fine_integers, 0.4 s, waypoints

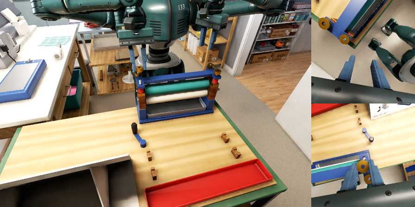R 416 -195 264, 32 -1 -95, -6 -100 -1, 25. L 324 105 276, 0 0 -100, -90 -43 0, 36. Base. Camera 934 -265 548, -73 18 -66, 25 97 -1
41607,-19477,26433,30962,-888,5065,2460,32388,10529,27609,26523,-16797,30,3561,0,0,0

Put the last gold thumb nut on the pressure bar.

42577,-19723,24933,30943,-941,5056,1546,32348,10517,27605,26615,-16772,81,3561,13,16,2
